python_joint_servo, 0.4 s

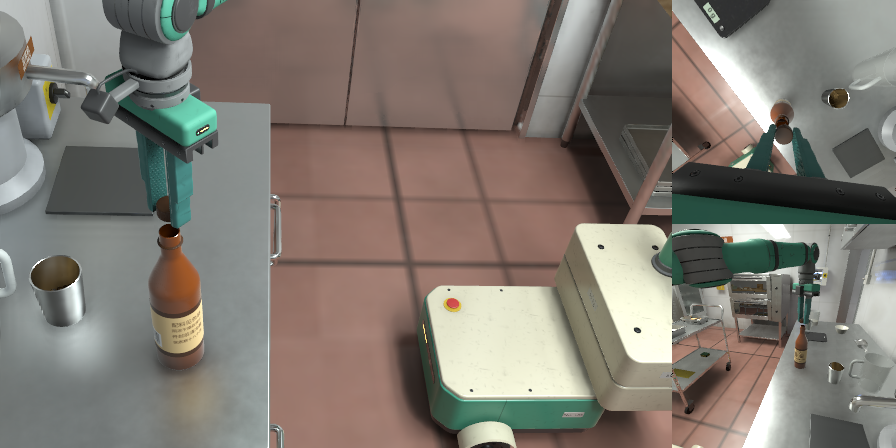R joints -15 98 -87 48 94 -97 -165, 679 468 280, 1 0 -100, 73 -68 1, 30. Camera 572 1149 911, -10 -72 -69, -99 6 8
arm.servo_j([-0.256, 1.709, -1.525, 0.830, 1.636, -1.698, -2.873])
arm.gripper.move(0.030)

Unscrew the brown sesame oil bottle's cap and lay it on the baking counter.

arm.servo_j([0.008, 1.705, -1.515, 1.206, 1.682, -1.670, -2.707])
arm.gripper.move(0.000)
